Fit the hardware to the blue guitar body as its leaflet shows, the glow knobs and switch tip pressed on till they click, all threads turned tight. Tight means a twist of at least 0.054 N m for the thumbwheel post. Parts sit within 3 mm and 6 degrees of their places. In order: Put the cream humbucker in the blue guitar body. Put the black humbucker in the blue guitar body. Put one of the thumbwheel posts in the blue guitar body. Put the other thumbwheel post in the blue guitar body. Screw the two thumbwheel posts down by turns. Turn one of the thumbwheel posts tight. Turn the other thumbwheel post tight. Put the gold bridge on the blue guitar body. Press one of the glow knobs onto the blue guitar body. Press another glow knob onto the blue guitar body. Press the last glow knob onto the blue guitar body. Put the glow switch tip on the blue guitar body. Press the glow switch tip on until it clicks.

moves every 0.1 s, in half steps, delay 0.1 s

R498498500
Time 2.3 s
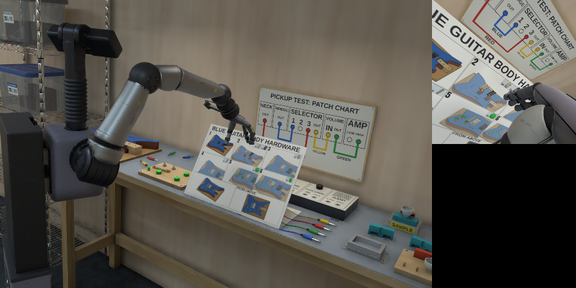C516 R532593601500600500585500553081t513490603i518589604m503590605r489590602e458534540

R500500498
R504502484496500502500
R512508458490502504500e502500496
R522512424484504508500e502500494
R529516390478504512500e500498492
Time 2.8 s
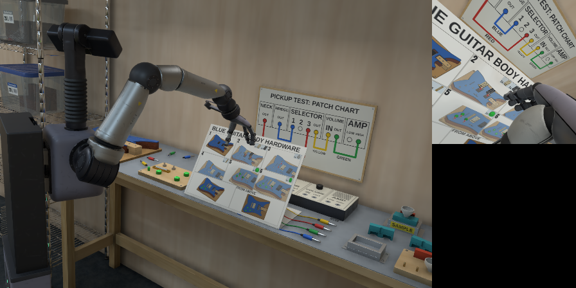C516 R532594599499600498585502553081t513490603i518589604m503590605r489590602e458534539

R531516358474502518500e504498488
R527516332474500524500e504498484
R519510310476498530500e506498480
R507502298482494532500e504496478
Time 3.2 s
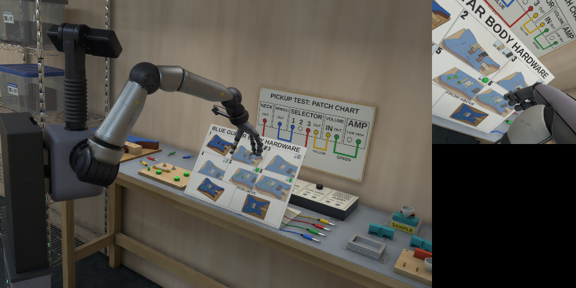C516 R537597579491599486585515550081t513490603i518589604m503590605r489590602e458534537

R493492294490490532500e504496476
R481480298500484528500e502496474
R469470306512480522500e500496474
R463458320520476514500e498496474
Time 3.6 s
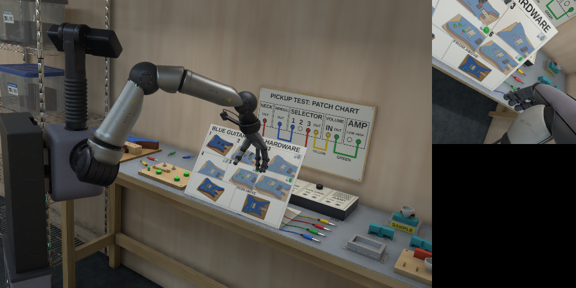C516 R537596547475594478579533552081t513490603i518589604m503590605r489590602e459533533

R457450334526474502500e498496474
R457442352528472490500e496494476
R457440368528472480500e494494478
R459438386526474472500e494496480
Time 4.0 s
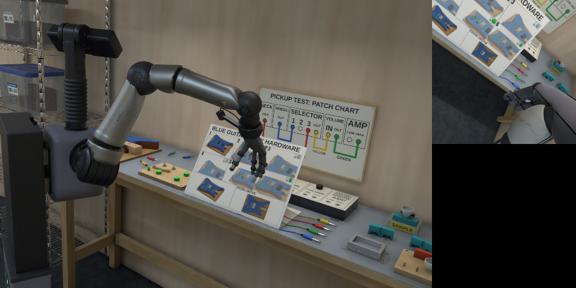C516 R531590520473595487569529566081t513490603i518589604m503590605r489590602e458533529

R463442402520476468500e494496482
R468448420516480468500e494498484
R474458440510484470500e496498488
R480468458506488478500e498498492
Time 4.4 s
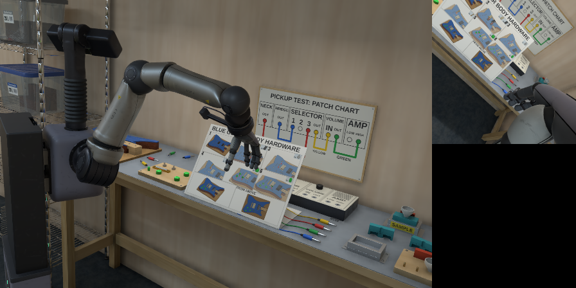C516 R526581503490599497563509577081t513490603i518589604m503590605r489590602e457532526

R486480476504492486500e500500494
hold
hold
hold
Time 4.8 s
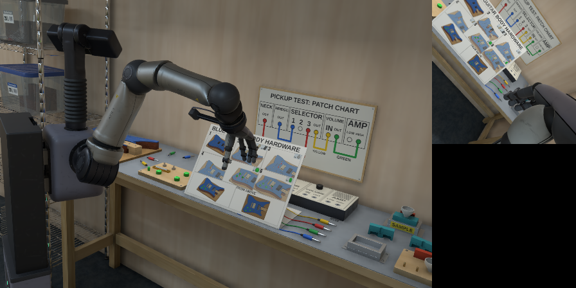C516 R524577498500600500559500581081t513490603i518589604m503590605r489590602e457532525

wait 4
R498498504
hold
hold
hold
R498498504
R504496516500506500500
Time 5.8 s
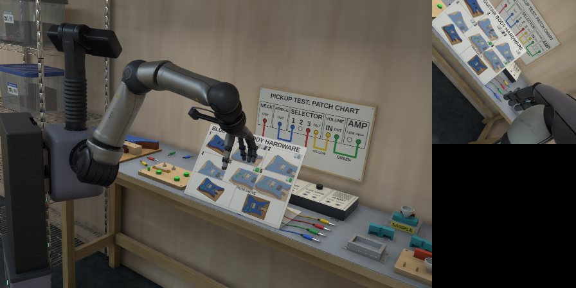C516 R524577498500600500559500581081t513490603i518589604m503590605r489590602e457532525

R518496546500516500500
R528498572500524500500e486498550
R528500576498524500500e484498550
R518500554500518500500
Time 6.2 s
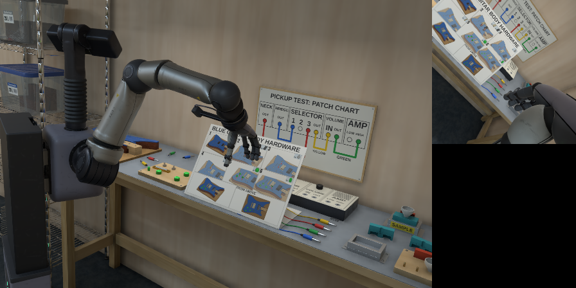C516 R527577504500600500565500576081t513490603i518589604m503590605r489590602e456532529

hold
hold
hold
hold
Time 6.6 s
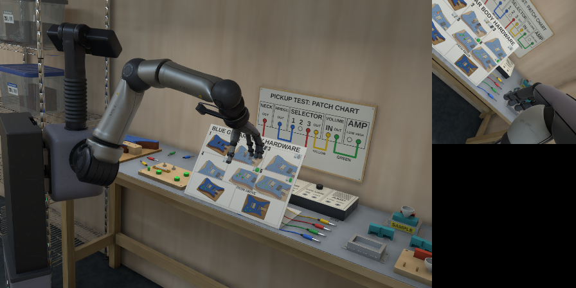C516 R529577509499600500570500572081t513490603i518589604m503590605r489590602e454531532

hold
hold
R498498502 B502505503
B504513507
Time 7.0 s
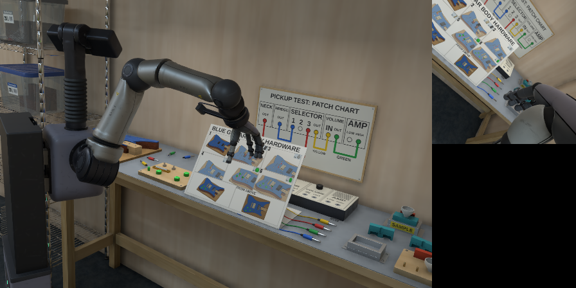C516 R528577509499600500570500572081t513490603i518589604m503590605r489590602e454531533

B507523513
R496496512498500498500 B509532518
B512540522
B514547526
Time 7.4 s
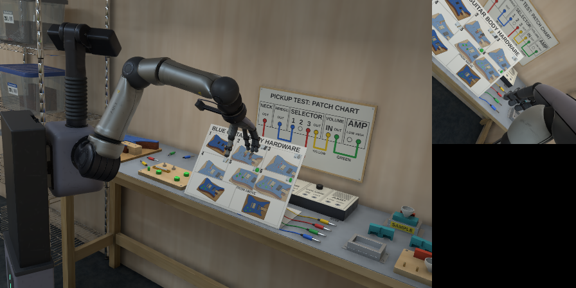C516 R527577525500600500566500575081t513490603i518589604m503590605r489590602e452531544

B515554530
B516560533
B518564535
B519567537
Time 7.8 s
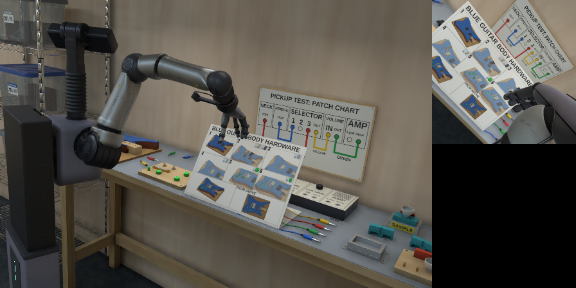C516 R521577560500600500560500580081t513490603i518589604m503590605r489590602e445531570

B519569539
B519570539
B519569539
B518568538
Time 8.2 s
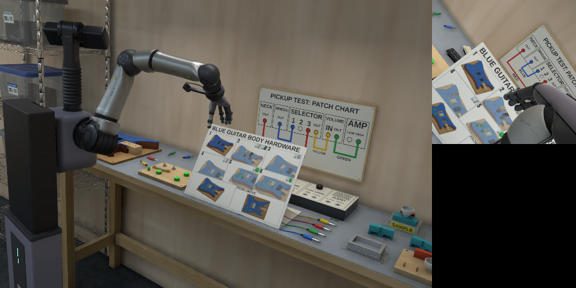C516 R510577603500600500550500586081t513490603i518589604m503590605r489590602e433531604

B518565536
B517560533
B516554530
B514548527
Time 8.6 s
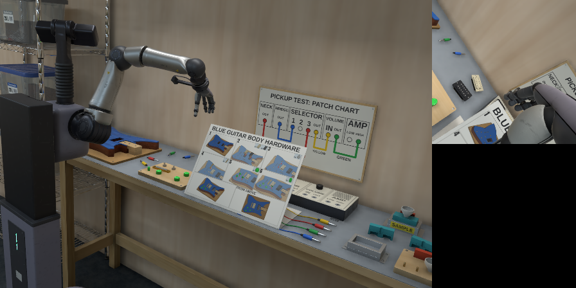C516 R495577641500600500541500591081t513490603i518589604m503590605r489590602e419531635

B512541523
B509534519
B507525514
B505515509
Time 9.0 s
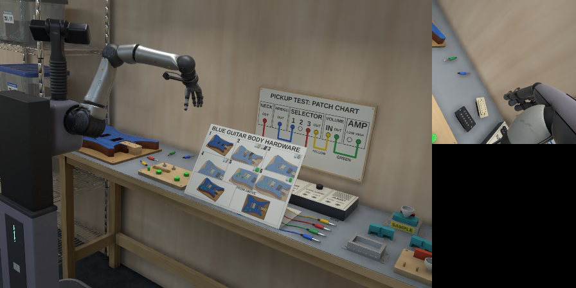C516 R484577664500600500535500594081t513490603i518589604m503590605r489590602e407531654

B502506504
hold
hold
hold
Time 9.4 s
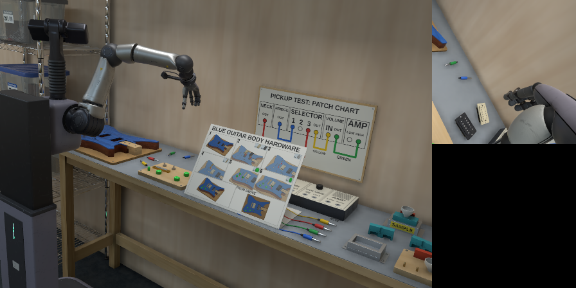C516 R482577667500600500534500594081t513490603i518589604m503590605r489590602e404531658

hold
hold
R498498502
hold
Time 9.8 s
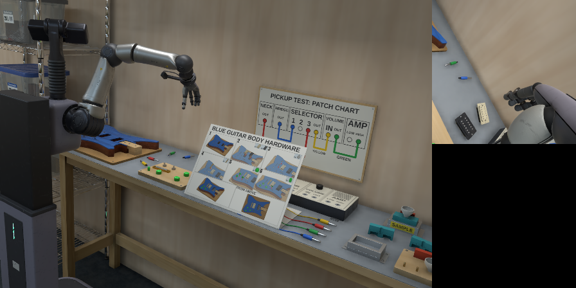C516 R482577667500600500534500594081t513490603i518589604m503590605r489590602e404531658

hold
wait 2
Rr500499500
Ri501500500m501500500r500483501
Ri502500500r501456489
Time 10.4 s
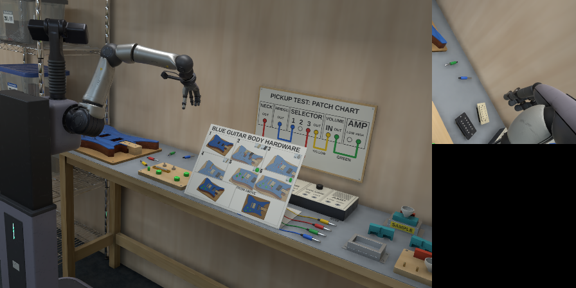C516 R482577667500600500534500594081t513490603i518589604m503590605r489590602e404531658

Rm502500500r502447464
Rr502465455
Rr501488466
hold
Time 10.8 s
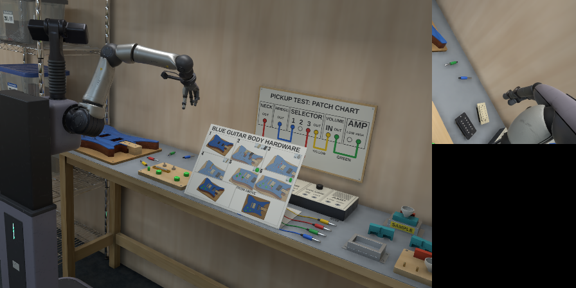C516 R482577667500600500534500594081t513490603i520589604m505590605r491534571e404531658

Rr500500495
R500502502t500504501i500494501m500496500
R510520514500506500500t500512501i500487501m500488500e512512526
R524542528500512500500i500491501m500488500e520522544
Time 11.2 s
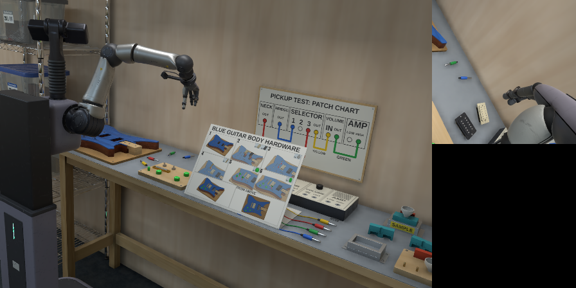C516 R482577667500600500534500594081t513490603i520587605m505589605r491534556e404531658

R540566546500520500500t500506500i500496500m500495500e528530556
R550586558500526500500t500502500e534536554
R558598566500530500500t500509501i500494500m500495500e538540554
R560606568500530500500t500502500i500498500m500497500e542540544
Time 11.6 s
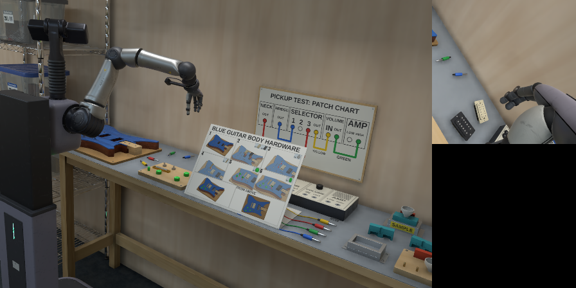C516 R487585673500600500542500591066t513501604i520578606m505579605r491534555e408535665

R562608570500532498500t500511500i500496500m500495500r500500499
R562608570500532498500t500498500i500501500m500500499r500500501
R564608570500532498500t500497500m500501500
R564608570500532498500m500501500r500500501
